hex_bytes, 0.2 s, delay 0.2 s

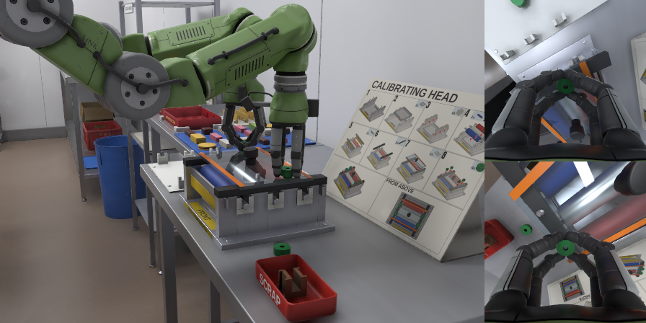R 86 267 899, -1 100 0, 20 0 98, 0, tips 19 -8 146, 18 8 145, -18 9 146, -18 -7 145. L 3 266 1104, 0 100 0, 99 0 -13, 0, tips 19 6 145, 18 -8 145, -18 -6 144, -18 9 146. Base. Camera 381, 0 27 96, 100 0 0

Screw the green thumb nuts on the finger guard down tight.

7F27917018047E9690CDB8037AE80980084B80A80084980C8007BA8098507C56FA8077FB669CD87FC8527FD8007A58058007AC8098008467F9800800800
